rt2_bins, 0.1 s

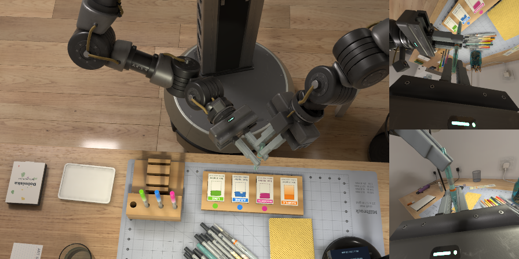R 560 -109 206, 90 43 1, 43 -90 0, 13. L 558 -108 275, 15 -55 -82, 97 26 0, 12. Camera 887 -320 1221, -39 7 -92, 20 98 -1

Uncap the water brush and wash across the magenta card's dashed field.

0 128 128 120 128 128 128 255 128 128 128 128 128 128 254
